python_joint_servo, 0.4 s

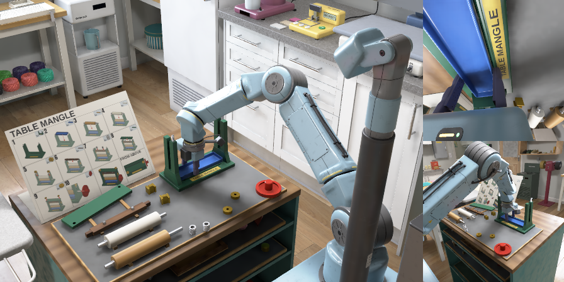R joints 14 53 34 83 -51 63 -78, 654 54 44, 0 0 -100, -100 0 0, 53. Torso joints 509. Base. Camera -482 853 1005, 68 -52 -52, -61 -79 -2
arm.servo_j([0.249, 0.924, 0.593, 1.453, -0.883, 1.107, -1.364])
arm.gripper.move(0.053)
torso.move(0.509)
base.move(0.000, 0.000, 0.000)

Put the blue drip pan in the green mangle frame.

arm.servo_j([0.250, 0.926, 0.596, 1.454, -0.888, 1.105, -1.358])
arm.gripper.move(0.063)
